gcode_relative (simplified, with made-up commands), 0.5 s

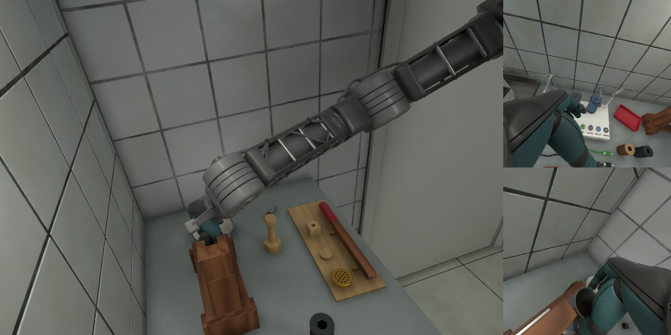R 708 -270 171, 0 0 -100, 37 -93 0, 30, tips 14 15 124, 15 76 125, 6 45 63, -10 42 56. L 526 249 382, -10 -67 -74, -88 -29 38, 96, tips 15 12 123, 21 -106 124, 4 -106 125, -13 -107 122. Base. Camera 713 205 648, -19 -81 -55, -95 29 -10

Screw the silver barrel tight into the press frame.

T1 G91 G1 X0.2 Y-0.3 Z-0.7 A0.1 B-0.3 C14.2 S38.4
T1 M100 (thumb) -1.6 -23.3 2.3
T1 M100 (index) -2.1 22.8 2.9
T1 M100 (middle) 0.0 -1.0 2.9
T1 M100 (ring) 0.0 -1.8 3.3
